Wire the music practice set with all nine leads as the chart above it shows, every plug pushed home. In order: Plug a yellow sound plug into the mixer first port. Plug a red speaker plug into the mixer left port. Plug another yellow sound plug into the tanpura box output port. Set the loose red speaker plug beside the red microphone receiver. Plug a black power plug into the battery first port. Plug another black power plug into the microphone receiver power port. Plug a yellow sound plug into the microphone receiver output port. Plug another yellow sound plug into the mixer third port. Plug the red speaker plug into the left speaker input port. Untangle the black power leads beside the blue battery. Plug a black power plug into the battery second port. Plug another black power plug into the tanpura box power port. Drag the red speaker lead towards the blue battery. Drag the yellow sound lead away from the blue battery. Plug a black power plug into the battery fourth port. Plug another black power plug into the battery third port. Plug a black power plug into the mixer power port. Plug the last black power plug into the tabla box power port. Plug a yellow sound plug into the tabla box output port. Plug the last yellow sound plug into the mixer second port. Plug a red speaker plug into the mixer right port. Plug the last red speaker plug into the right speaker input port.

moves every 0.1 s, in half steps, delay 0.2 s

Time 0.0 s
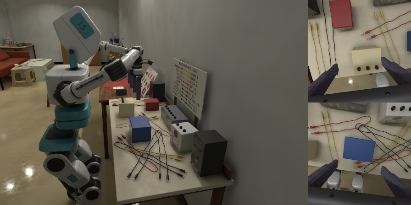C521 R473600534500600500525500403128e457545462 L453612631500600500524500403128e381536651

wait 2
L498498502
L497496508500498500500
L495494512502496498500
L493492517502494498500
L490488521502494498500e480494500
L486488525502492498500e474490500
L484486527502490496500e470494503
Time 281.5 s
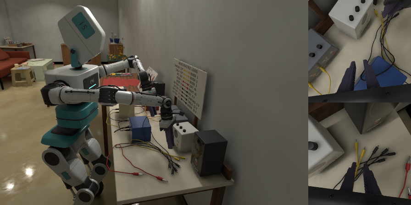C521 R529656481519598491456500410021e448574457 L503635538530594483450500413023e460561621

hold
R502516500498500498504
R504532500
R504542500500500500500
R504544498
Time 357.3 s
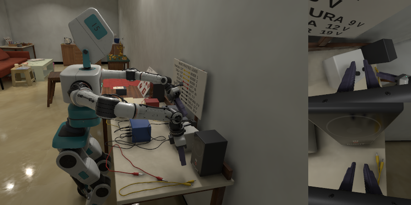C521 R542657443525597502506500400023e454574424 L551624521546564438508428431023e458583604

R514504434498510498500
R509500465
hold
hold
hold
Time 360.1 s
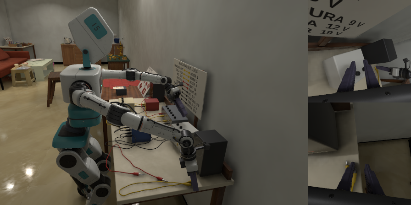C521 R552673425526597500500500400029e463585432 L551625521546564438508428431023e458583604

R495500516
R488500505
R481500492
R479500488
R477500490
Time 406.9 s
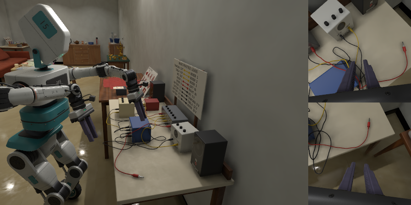C521 R422635456534593489468500405025e355561399 L486625493532594489468500405023e419568557

B500500437
B500500446
B500500456
L502500502 B500500466
R502500502 B500500478
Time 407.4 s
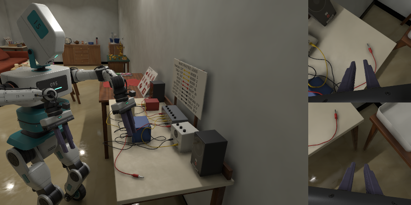C521 R403635435531593482448501415025e329561396 L474625458529594482448500415023e423568538

L502500502
R502500502 L502500504 B506500503
B517500514
B529501525
R506504499500498502500 L506504499500498500500 B541501534
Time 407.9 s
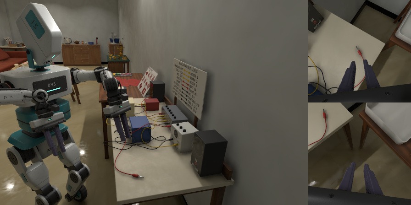C521 R397635430530593480442501418025e322561395 L469625448528594480442500418023e424568531

B550502541
B557502547
R502500500 B561503551
L500502502 B562503553
B561503552
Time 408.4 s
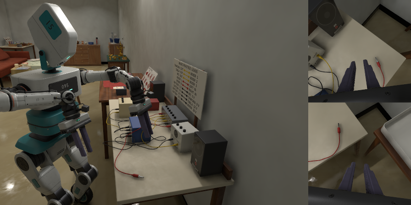C521 R432635432532593484455500411025e361561387 L501625460531594484455500411023e444567536

B557503548
B551502543
B542501536
L498498498 B532501527
B520501517
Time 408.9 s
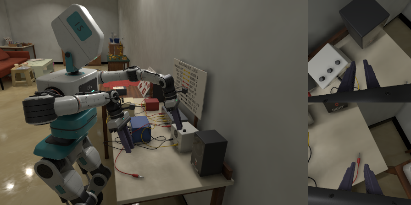C521 R478636442534594490472500404025e418561385 L541625483533594490472500404023e471568547

R496498498 L496498496 B508500507
hold
hold
hold
hold
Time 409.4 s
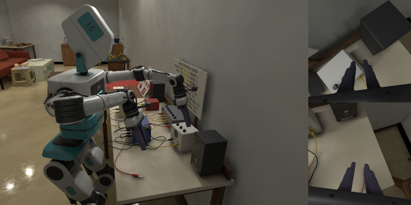C521 R491635447534594492478500403025e434561386 L551625490533594492478500403023e478568551

hold
hold
R483518487 L519492484487496491500
R466540475500502500500 L541482464472492482500
R455568468 L567468444455486470500
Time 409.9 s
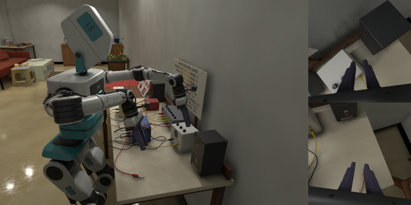C521 R491636447535593492478500403025e433562385 L552625490534593491478499402023e478568552

R453588466500502500500 L588456428442482457500
R468580479500502500500 L596450425439480449500
R487558491e504520498 L590450430445482449500e502522498
R498532498 L565460446458488460500
L539472464473492472500
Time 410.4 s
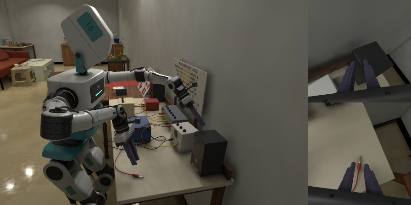C521 R481653440535593492476500403025e427571379 L570616475563569464486465408023e480572557

L519486482487496485500
hold
hold
hold
R500520500
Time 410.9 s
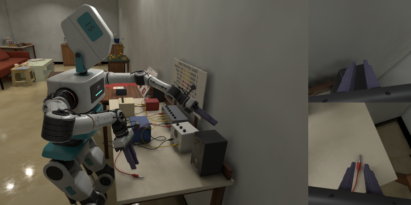C521 R481657439535593492476500403025e428572380 L580609466578544456482449416023e480575554

R500540500
R500554500
R502556500
R500546500
R500532500
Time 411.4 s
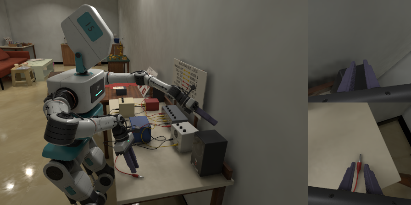C521 R481666439534594491476500403025e431577381 L580609466578544456482449416023e480575554

R498516500
R498506500e504496504
hold
hold
R500498500500500500474
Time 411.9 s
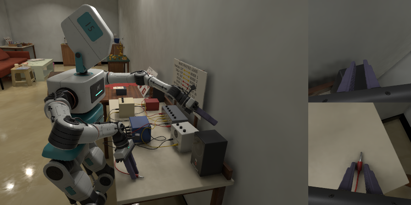C521 R481672439534593491476500403025e432578381 L580609466578544456482449416023e480575554

hold
hold
hold
hold
hold
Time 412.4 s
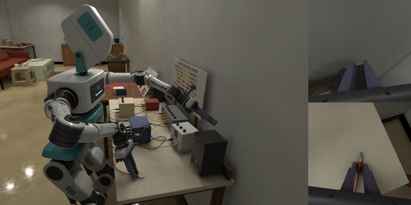C521 R481672439535593491476500403014e432578381 L580609466578544456482449416023e480575554

R502496500 L500502500
R504474502 L500512500
R512446503500498500500 L500524500
R541424510500492500500 L500526500
R570412520500484500500 L500524500
R593418528500478500500e533454531
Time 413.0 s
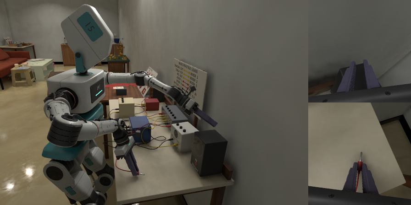C521 R482666440535593492477500403013e431576381 L580612466578544456482449416023e480577554

R607434529500476500500e541460536
R617458526500472498500e548480540 L500500500
R624482521500468498500e552500542
R624514513500466498500e554518543 L500502500
R619542505500466498500e554534545
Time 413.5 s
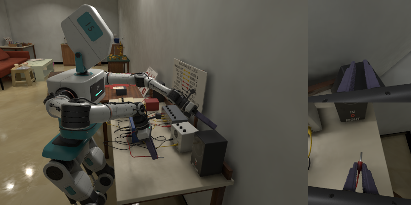C521 R508647446535594499497500400013e440566389 L580615467578544456482449416023e480578554

R607562503500470498500
R591570504500476498500
R567562506
R545548506500496496500
R522526504
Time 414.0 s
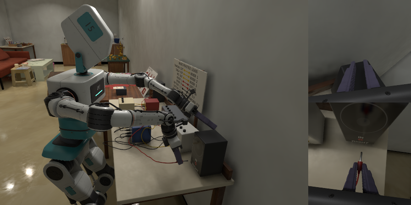C521 R538658449533594510526501403013e455575402 L580615467578544456482449416023e480579554

hold
hold
hold
hold
hold
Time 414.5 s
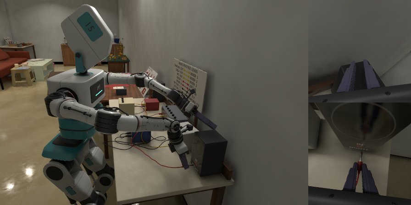C521 R544664450535593510527500404013e459580407 L580615466578544456482449416023e480579554

R505502512500502500500 L500512500
R510502521500502498500 L500522500
R514502517500502498500 L500526500
R517502507 L500520500
R516500505 L500516500500500500500
R514502503
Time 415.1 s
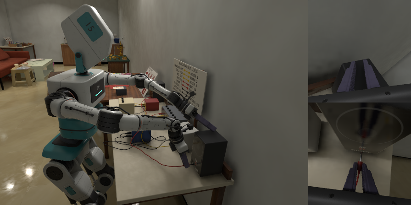C521 R546664453535593510526500403013e460581409 L580618467578544456482449416023e480581554

R508502503
L500516498
R502502500
hold
hold
hold
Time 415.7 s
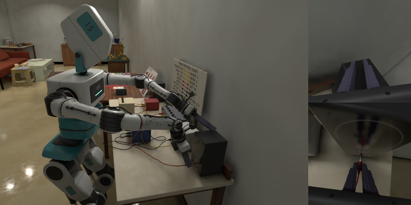C521 R549664454536593510526500403013e462582412 L580619467579543456481449416023e480581554

hold
R502504498
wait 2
R512504501500500498500
R522504504e508502517
R524502504500500502500e512500527
R524500504500500502500
R522502504
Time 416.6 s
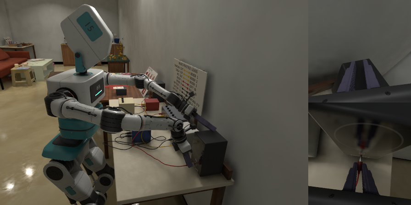C521 R550665454536593510526500404013e462582413 L580619467579543456481449416023e480581554

R518502502499502494500
hold
hold
R516504503501500494500
R520504504
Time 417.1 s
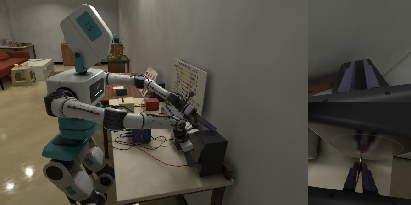C521 R552665455534594509526500404013e464582416 L580619467579543456481449416023e480581554

R524504504
R529502505500500498500
R531504505500500496500
R527504506501500490500
R522504504503500490500
hold
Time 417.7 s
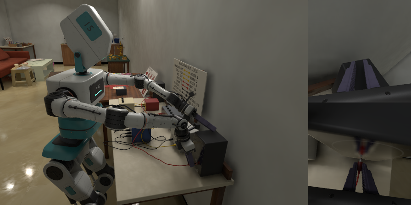C521 R553664455533594509526500404013e465583419 L580618467579543456481449416023e480581554

hold
R520504504
hold
R525504506
R529504507502500496500
R531504507501500494500
R529506507503502490500
hold
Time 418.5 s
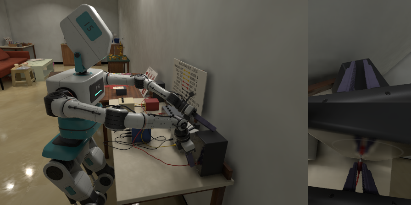C521 R553664455532594509527500404013e465584419 L580618467579543456481449416023e480581554

hold
R523506506
R520506504503500490500
R525504506501500492500
R529504507502500496500
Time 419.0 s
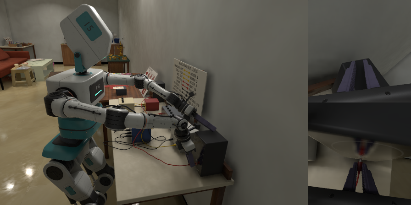C521 R553664455533594509526500403013e465584419 L580619467579543456481449416023e480581554

R531504507
R525506506503500492500
hold
R518506504501500492500
hold
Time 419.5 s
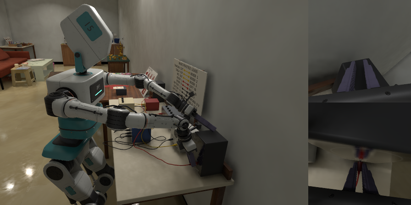C521 R555664455533594509526500404013e466584420 L580619467579543456481449416023e480581554

hold
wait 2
R516506505
R514506503
R516504505
R520504504502500498500
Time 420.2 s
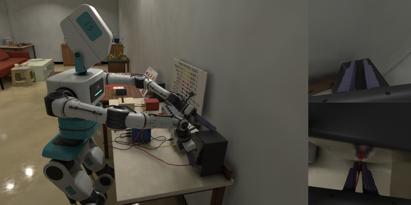C521 R555664455534594509526500404013e465584420 L580619467579543456481449416023e480581554

R520504504502500496500
R518506504501500492500
hold
hold
hold
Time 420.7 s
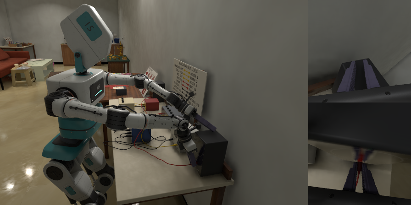C521 R556665456535593509526500404013e466584420 L580619467579543456481449416023e480581554

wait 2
R512504503 L500516498
R504504500500500498500
R498504498500500500500 L500516500
R496504498
hold
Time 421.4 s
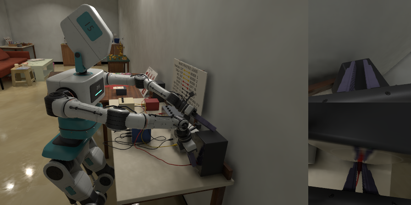C521 R556665456535593509526500404013e465584420 L580619467579543456481449416023e480581554

hold
R506504501500502502500 L500518500
R512502505500504502500 L500522500
R518502504498504504500
R520502504
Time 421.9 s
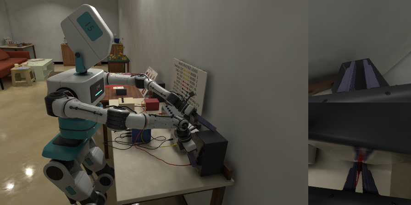C521 R556664456534593509526500403013e466584421 L580619467579543456481449416023e480581554

R520504504
R520504504501500494500
hold
hold
R508504501502502498500
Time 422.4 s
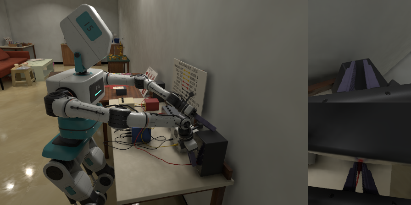C521 R556664456531595508525500403013e467585424 L580619467579542456481449416023e480582554

R498506500500502500500
R496506498 L500522500
hold
hold
R498504500500500502512
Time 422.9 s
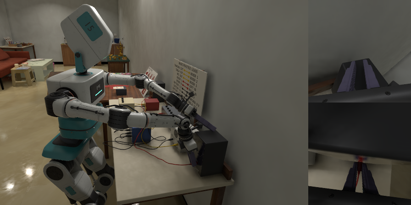C521 R556664456532594508524499403013e466585423 L580619467579542456481449416022e480581555

hold
hold
hold
hold
hold
R500498500 L500518500
